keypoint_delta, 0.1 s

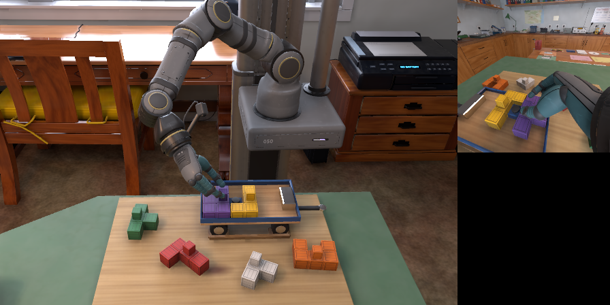R -8 548 634, 70 71 -2, -4 0 -100, 13, tips 13 19 105, 15 54 106, 5 34 57. Camera 1519, 1 58 81, 100 -2 0

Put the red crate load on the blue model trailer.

R487490494511493495497494462t500490500i499514499m500501504
